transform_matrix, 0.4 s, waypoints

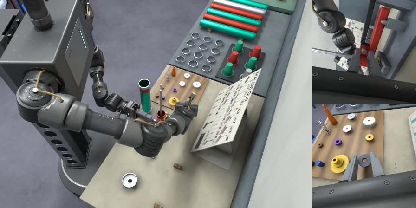R 584 75 40, 14 81 -57, 99 -17 0, 29. L 391 -51 80, 90 -43 -1, -1 0 -100, 17. Base. Camera 472 -693 1109, -4 58 -82, 100 4 -2
right matrix: 0.093 0.986 0.137 0.584 0.562 -0.165 0.811 0.075 0.822 0.002 -0.570 0.040; gripper: 0.029
left matrix: -0.426 -0.013 0.904 0.391 -0.905 0.004 -0.426 -0.051 0.002 -1.000 -0.014 0.080; gripper: 0.017
base: 0.000 0.000 0.000

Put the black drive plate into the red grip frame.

right matrix: -0.003 1.000 -0.013 0.560 0.570 0.012 0.822 0.061 0.822 -0.005 -0.570 0.151; gripper: 0.024
left matrix: -0.425 0.045 0.904 0.322 -0.901 0.077 -0.427 -0.046 -0.089 -0.996 0.008 0.117; gripper: 0.036
